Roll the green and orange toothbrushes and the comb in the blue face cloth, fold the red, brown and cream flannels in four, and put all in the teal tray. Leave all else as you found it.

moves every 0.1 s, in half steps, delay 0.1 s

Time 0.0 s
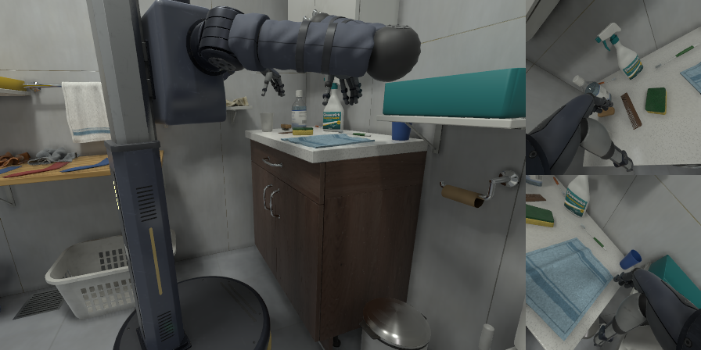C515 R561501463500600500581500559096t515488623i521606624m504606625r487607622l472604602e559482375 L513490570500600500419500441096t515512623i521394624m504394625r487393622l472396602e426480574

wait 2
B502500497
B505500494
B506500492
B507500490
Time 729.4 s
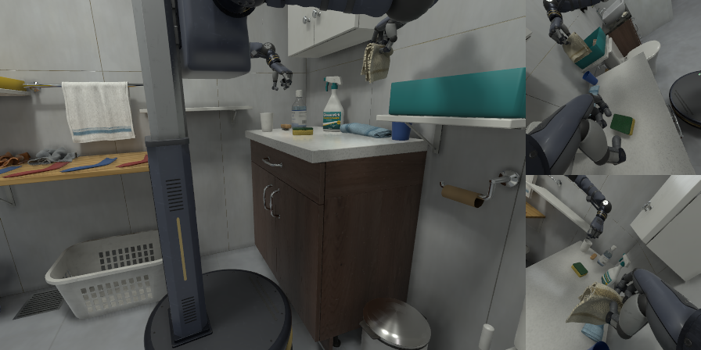C515 R602462483491596527470471591000t517537605i518558608m506545562r490543556l478542551e573452391 L522487568500600500438500578024t517480606i516425608m506457574r490460566l478461559e431434589

R525478449498500499500
R525482449
R523486448
R524490446
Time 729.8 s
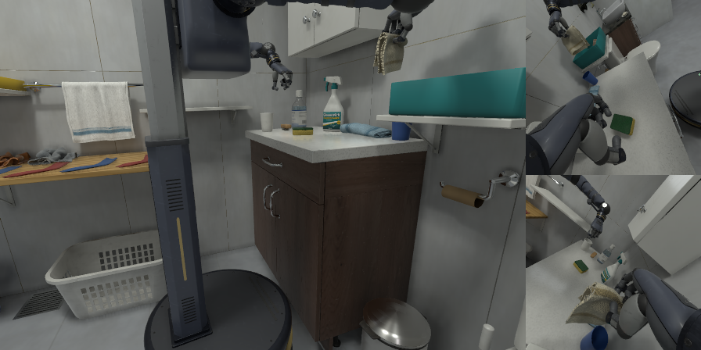C515 R608458471491596527470472591000t517537605i518558608m506545562r490543556l478542551e573449386 L522487568500600500438500578024t517480606i516425608m506457574r490460566l478461559e431434589

R526494447500502500500
R525500449e494490474
R522506449
R523508450
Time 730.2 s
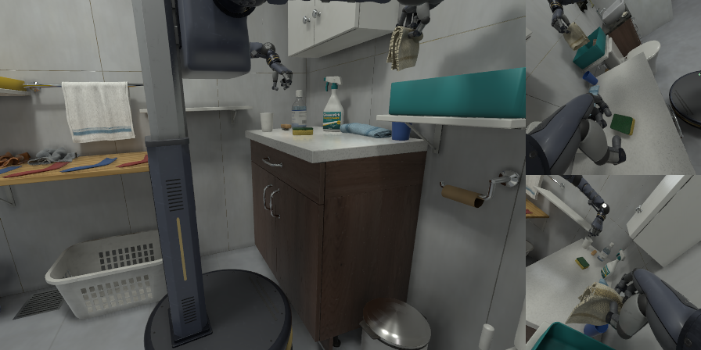C515 R613458460492596527471472591000t517537605i518558608m506545562r490543556l478542551e572448380 L522487568500600500438500578024t517480606i516425608m506457574r490460566l478461559e431434589

R522514452
R521520454502502501500
R519528457
R519532460502500501500
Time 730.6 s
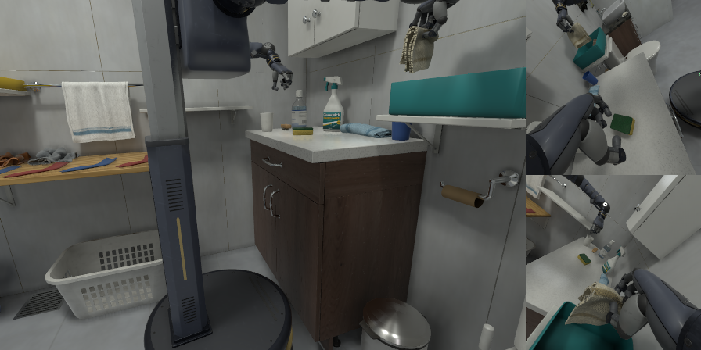C515 R617463451491596528472471591000t517537605i518558608m506545562r490543556l478542551e570450377 L522487568500600500438500578024t517480606i516425608m506457574r490460566l478461559e431434589

R516532464504500501500
R512534469
R510532475502500501500
R508530479503500502500
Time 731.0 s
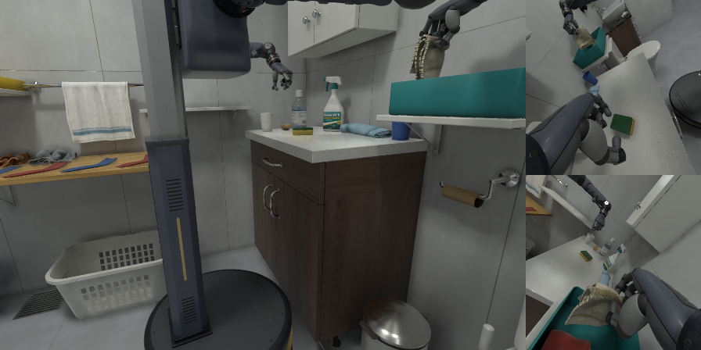C515 R621471444490595531472468590000t517537605i518558608m506545562r490543556l478542551e568453374 L522487568500600500438500578024t517480606i516425608m506457574r490460566l478461559e431434589

R507524483
R507518487503502500500
R503512492
R501508496500500500500
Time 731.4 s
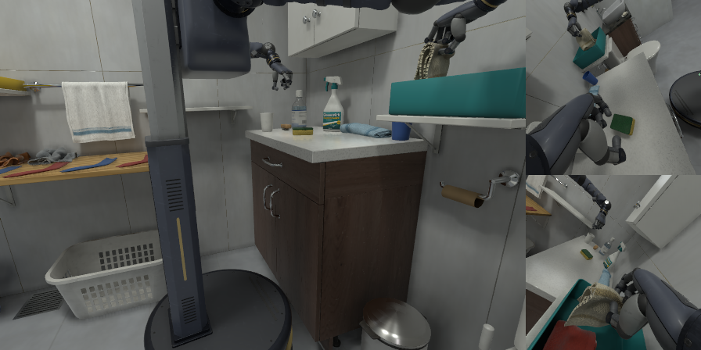C515 R622474441490594533473466590000t517537605i518558608m506545562r490543556l478542551e567455373 L522487568500600500438500578024t517480606i516425608m506457574r490460566l478461559e431434589

hold
hold
hold
hold
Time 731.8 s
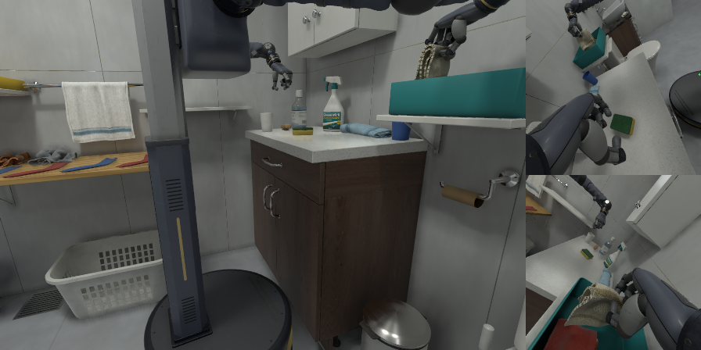C515 R622475441490594532473466590000t517537605i518558608m506545562r490543556l478542551e568455373 L522487568500600500438500578024t517480606i516425608m506457574r490460566l478461559e431434589

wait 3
R500502500502500501500
R500504500504500501500
R500510497506500502500
R500514497509500501500
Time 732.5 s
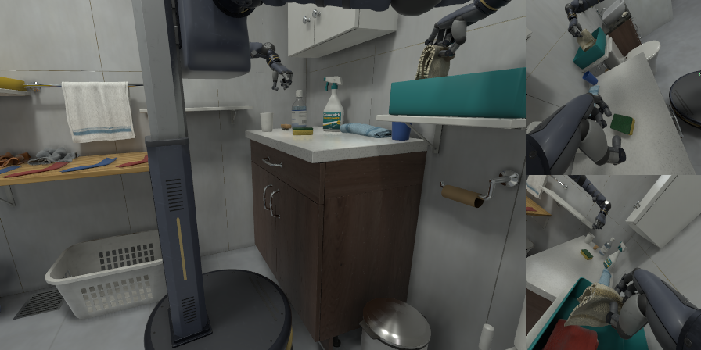C515 R622475441490593534473464589000t517537605i518558608m506545562r490543556l478542551e567456373 L522487568500600500438500578024t517480606i516425608m506457574r490460566l478461559e431434589

R501516496510500503500
R502518494509500504500
R503516492508500503500
R503516490509500501500e496506495
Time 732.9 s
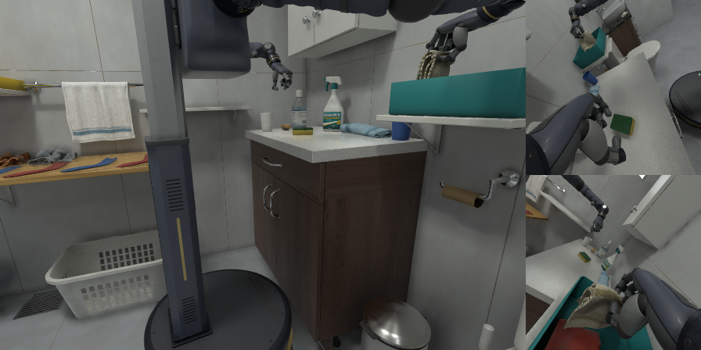C515 R622479440487591540474458587000t517537605i518558608m506545562r490543556l478542551e566458373 L522487568500600500438500578024t517480606i516425608m506457574r490460566l478461559e431434589

R503516485506500502500e497500493
R506514482504500501500e498500496
R506512482504500501500e497506500
R504514481e499506502
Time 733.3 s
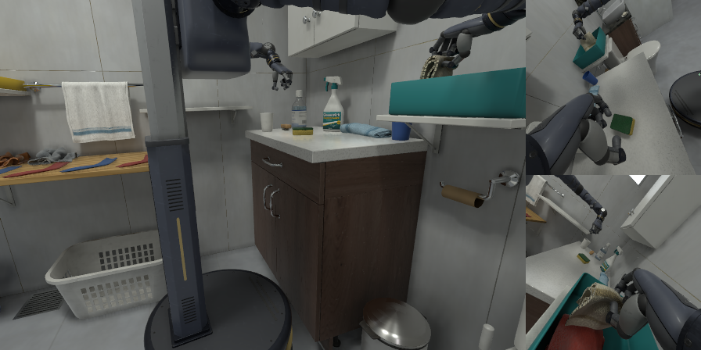C515 R623482437487589545474453585000t517537605i518558608m506545562r490543556l478542551e566459372 L522487568500600500438500578024t517480606i516425608m506457574r490460566l478461559e431434589

R505516479e500502500
R505516479
R507514480
R507514480
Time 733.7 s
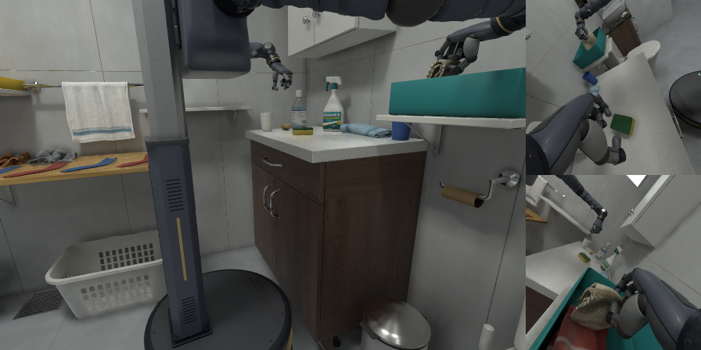C515 R624485433487588545474453584000t517537605i518558608m506545562r490543556l478542551e566460372 L522487568500600500438500578024t517480606i516425608m506457574r490460566l478461559e431434589

R507516480497500500500
R506516482496500499500
R504516484494500498500
R504516484492500497500
